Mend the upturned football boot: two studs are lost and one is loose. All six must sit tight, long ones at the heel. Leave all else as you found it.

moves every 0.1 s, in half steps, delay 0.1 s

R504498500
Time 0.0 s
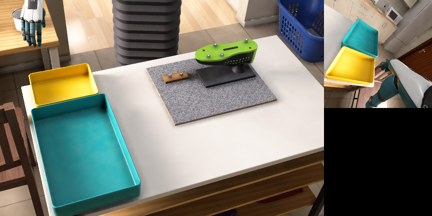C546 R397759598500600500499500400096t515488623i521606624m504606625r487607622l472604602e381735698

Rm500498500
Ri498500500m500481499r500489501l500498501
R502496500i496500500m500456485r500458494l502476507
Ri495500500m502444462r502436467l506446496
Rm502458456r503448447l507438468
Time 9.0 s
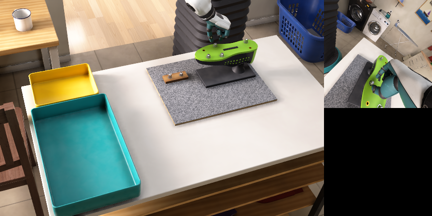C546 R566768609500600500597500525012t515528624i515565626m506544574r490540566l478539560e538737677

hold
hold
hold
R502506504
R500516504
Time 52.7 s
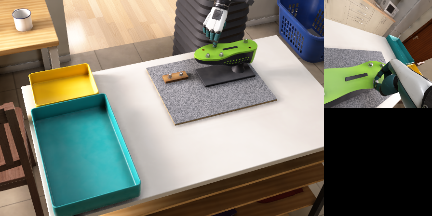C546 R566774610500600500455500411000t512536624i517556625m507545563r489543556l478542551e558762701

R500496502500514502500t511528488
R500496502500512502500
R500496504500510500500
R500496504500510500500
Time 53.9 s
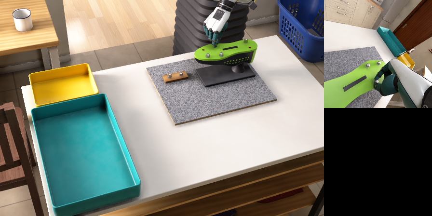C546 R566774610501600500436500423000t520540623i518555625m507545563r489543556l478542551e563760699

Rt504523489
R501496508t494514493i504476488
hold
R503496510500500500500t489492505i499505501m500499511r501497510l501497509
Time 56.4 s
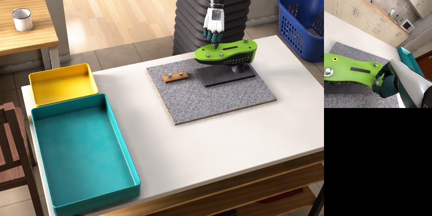C546 R566774610500600500491500400006t515531624i516561626m507544574r490540566l478539560e548763702

Rt500504500i501495500
Rt500504500i501494500
Rt500504500i500499499
Rt500505498i501492497
Rt502515494i503482493m500499497r500501498l500500498
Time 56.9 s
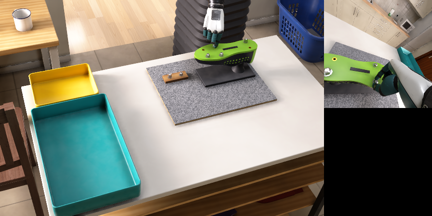C546 R566774610500600500491500400001t515535624i516558626m507544574r490540566l478539560e548763702

Rt503525489i505473488m500500497r500500497l501500497
Rt503526489i505472487m500500497
R502496504500502500500t503526489m500500497r500500497l501501497
Rm500500497r500500497
Rm500500497l500500498
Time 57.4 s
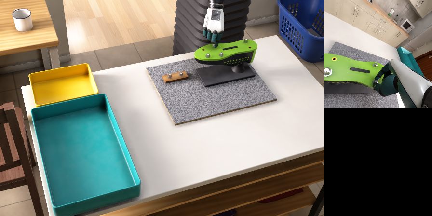C546 R566774610500600500490500400000t515536624i517556626m507544570r490540562l479540556e549763702

Ri505473486m500500497r500500497l500500498
R502498504500502500500
R502498504500504500500m500500497r500501497l500501498
R500496504500506500500
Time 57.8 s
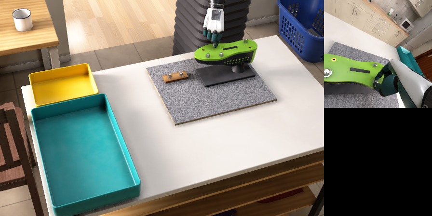C546 R566774610500600500489500401000t515536624i516556625m507544566r491540558l479540553e549763702

R500496504500506500500m500500497r499501498l500501498
hold
hold
R502498504500508500500m500501499r500502499l500501499
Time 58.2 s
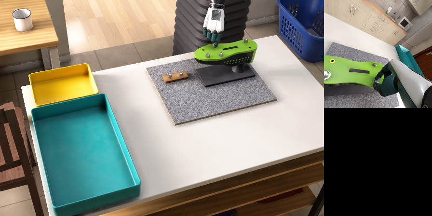C546 R566774610500600500486500401000t515536624i516556625m507544564r490541557l478541551e550763702

R502498504500516500500
R502496504500520500500
R500496504500522500500
R500498504500522500500t506526489
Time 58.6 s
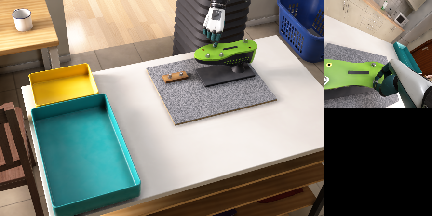C546 R566774610500600500474500403000t513536624i516556625m507545563r490543556l478542551e553763702

R500498504500522502500
R500496504500522502500
R500496504500522500500
R500498504500522500500
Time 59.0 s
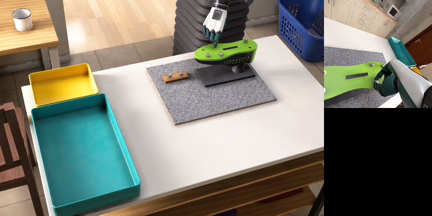C546 R566774610500600500460500408000t512536624i516556625m507545563r490543556l478542551e557762702

R498496504500520500500t509526488i505474487
R500496504500516502500
R500496504500514500500
R500496504500512500500
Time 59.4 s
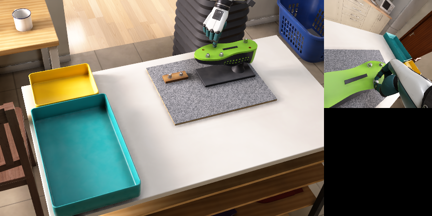C546 R566774610500600500450500414000t511536623i517556625m507545563r490543556l478542551e560761701

R500496504500510500500t511526489
R500496504500510502500
R500496504500510500500
R500496504500512500500
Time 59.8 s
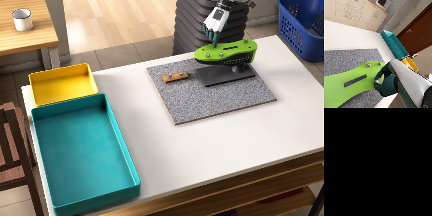C546 R566774610500600500444500417000t511536623i517556625m507545563r490543556l478542551e561761701

R498496504500512500500t512526488
R500496504502510500500
R500496504502510500500t513527488
R500498504500510502500
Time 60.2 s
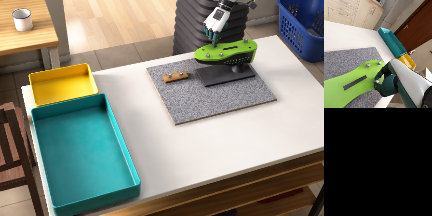C546 R566774610500600500438500421000t512536623i517556625m507545563r490543556l478542551e562760700

R498498504500510502500
hold
R499496506500504500500t502521490
Rt494512494i504474487
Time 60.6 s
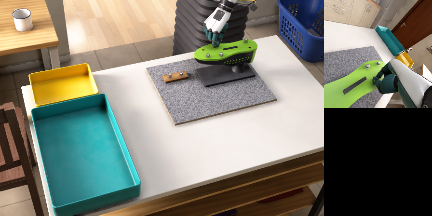C546 R566774609500600500435500424000t524549619i517553625m507545563r490543556l478542551e563759699

R501496510
Rt491492505i499503501m499498511r500497510l501497509
Rt491479505i498512501
R501496508502498500500
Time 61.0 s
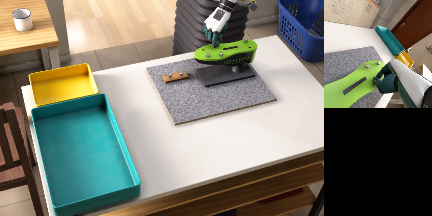C546 R566773610500600499434500425000t522545622i516557626m506543571r490540563l479539557e564759699

R499496506t492480503i499509500m500500502r500500502l500500502
R498496502500496500500m500501501r500500501
R500496502t499498500i499501500
hold
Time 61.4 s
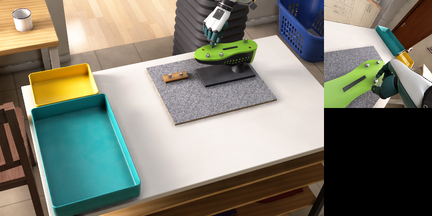C546 R566773610500600500436500423014t514526625i515566626m506544574r490540566l479539559e563759700

R502496502
hold
hold
hold
R498496502500466500500
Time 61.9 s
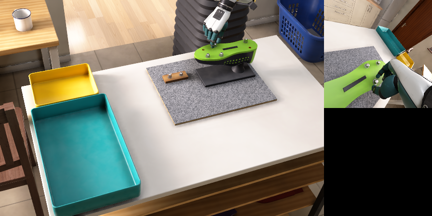C546 R566773610500600500436500423013t515527624i515566626m506544574r490540566l479539559e563759699

R498498502500432500500
R496498504498414500500
R498498504498418500500
R500496504500446500500
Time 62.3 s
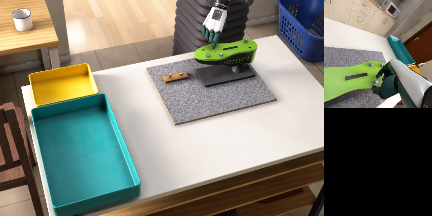C546 R565774610500600500474500403012t515527624i515566626m506544574r490540566l479539559e551763702

R502496502500478500500
Ri500500499
Rt501506500i501493500
Ri501494500
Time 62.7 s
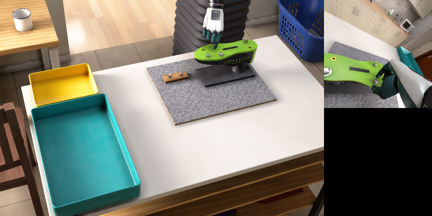C546 R566774610499600500491500400012t515527624i515565625m506544574r490540566l479539559e548763702

hold
Rt500505500i501494500
Rt500504500i501494500
Rt499505500i500494500
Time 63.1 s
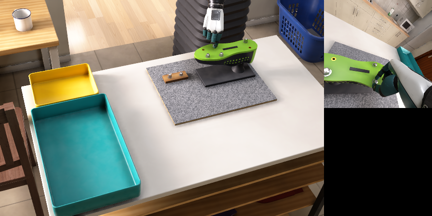C546 R565774610500600500491500400002t515534625i516558626m506544574r490540566l479539559e548763702

Rt500507498i501492497
R502498504t501519492i503480491m500500497r500501498l500500498
Rt504530485i506470483r500500497
Rt504532484i507468482m500500497l501500497
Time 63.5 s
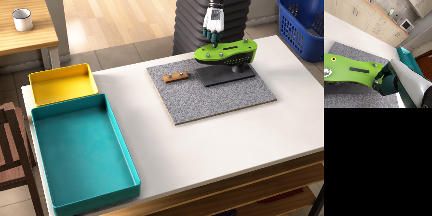C546 R565774610500600500491500400000t515535624i516556626m506544573r490540565l479539558e548763702

Rt504533484i507468482m500500497r500500497
Rm500500497r500500497l501501498
Rm500500497r500500497l501500498
Rm500500497r500500497l500500498
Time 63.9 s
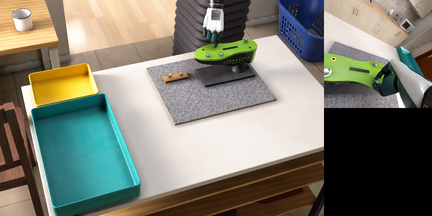C546 R565774610500600500491500400000t515536624i516556625m506544568r490540561l479540555e548763702

R500496504500502500500
Rm500500497r500501497l500500498
R502496502500504500500
R502496502500506500500m500500497l500501498
hold
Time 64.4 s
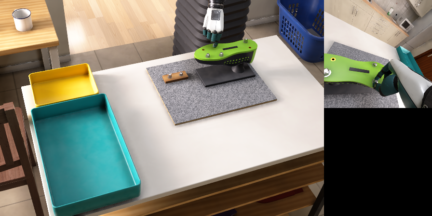C546 R565774610500600500488500401000t515536624i516556625m506544565r491541558l479540553e549763702

R500496504500502500500m500501498r499501499
hold
Rl500501499
Rm500500499r500501499
hold
R502496504500506500500
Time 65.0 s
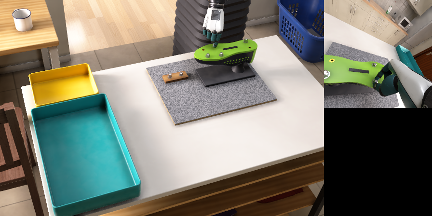C546 R565774610500600500487500401000t515536624i516556625m506545563r490542556l478541551e549763702

R502496504500514500500
R502496504500520500500
R500496504500522500500
R500496504500522500500
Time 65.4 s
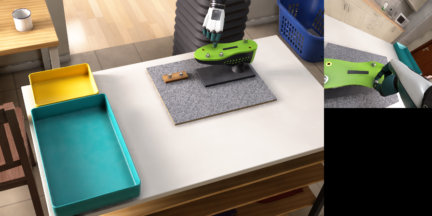C546 R566774610500600500475500403000t513536624i516556625m506545563r490542556l478541551e553763702

R500496504500522500500t507532485r500501500
R500496504500518500500
hold
hold
